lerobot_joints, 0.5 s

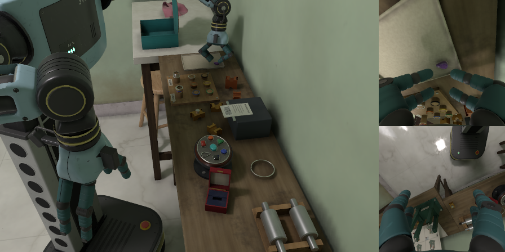R joints 6 104 1 128 -74 86 127, 353 -341 264, 0 0 -100, 0 100 0, 112, tips 19 -66 131, 19 66 131, -19 66 131, -19 -66 131. L joints 81 92 -118 76 -63 59 -26, 310 567 21, 1 -25 -97, 100 4 0, 25, tips 19 21 110, 19 -21 109, -19 -21 109, -19 21 109. Torso joints 756. Base. Camera 620 -629 717, -26 72 -64, 95 32 -1
{"right_j1.pos": 5.9, "right_j2.pos": 104.5, "right_j3.pos": 0.6, "right_j4.pos": 127.8, "right_j5.pos": -74.5, "right_j6.pos": 86.4, "right_j7.pos": 126.6, "right_grip.pos": 100, "right_thumb_x.pos": 18.6, "right_thumb_y.pos": -65.8, "right_thumb_z.pos": 131.2, "right_index_x.pos": 18.6, "right_index_y.pos": 65.7, "right_index_z.pos": 131.2, "right_middle_x.pos": -18.6, "right_middle_y.pos": 65.7, "right_middle_z.pos": 131.2, "right_ring_x.pos": -18.6, "right_ring_y.pos": -65.7, "right_ring_z.pos": 131.2, "left_j1.pos": 81.1, "left_j2.pos": 92.2, "left_j3.pos": -118.4, "left_j4.pos": 76.0, "left_j5.pos": -63.3, "left_j6.pos": 59.4, "left_j7.pos": -26.4, "left_grip.pos": 23, "left_thumb_x.pos": 18.6, "left_thumb_y.pos": 20.5, "left_thumb_z.pos": 109.6, "left_index_x.pos": 18.6, "left_index_y.pos": -21.1, "left_index_z.pos": 109.5, "left_middle_x.pos": -18.6, "left_middle_y.pos": -20.8, "left_middle_z.pos": 109.1, "left_ring_x.pos": -18.6, "left_ring_y.pos": 20.8, "left_ring_z.pos": 109.1, "t1.pos": 756.4, "forward.pos": 0.0, "left.pos": 0.0, "turn_left.pos": 0.0}

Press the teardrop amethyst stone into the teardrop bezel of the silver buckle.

{"right_j1.pos": 5.9, "right_j2.pos": 104.5, "right_j3.pos": 0.6, "right_j4.pos": 127.8, "right_j5.pos": -74.5, "right_j6.pos": 86.4, "right_j7.pos": 126.6, "right_grip.pos": 100, "right_thumb_x.pos": 18.6, "right_thumb_y.pos": -65.8, "right_thumb_z.pos": 131.2, "right_index_x.pos": 18.6, "right_index_y.pos": 65.7, "right_index_z.pos": 131.2, "right_middle_x.pos": -18.6, "right_middle_y.pos": 65.7, "right_middle_z.pos": 131.2, "right_ring_x.pos": -18.6, "right_ring_y.pos": -65.7, "right_ring_z.pos": 131.2, "left_j1.pos": 79.4, "left_j2.pos": 90.2, "left_j3.pos": -119.8, "left_j4.pos": 74.2, "left_j5.pos": -60.8, "left_j6.pos": 57.1, "left_j7.pos": -28.0, "left_grip.pos": 21, "left_thumb_x.pos": 18.6, "left_thumb_y.pos": 17.6, "left_thumb_z.pos": 109.6, "left_index_x.pos": 18.6, "left_index_y.pos": -18.7, "left_index_z.pos": 109.4, "left_middle_x.pos": -18.6, "left_middle_y.pos": -18.3, "left_middle_z.pos": 109.1, "left_ring_x.pos": -18.6, "left_ring_y.pos": 18.3, "left_ring_z.pos": 109.1, "t1.pos": 756.4, "forward.pos": 0.1, "left.pos": -0.1, "turn_left.pos": 0.0}
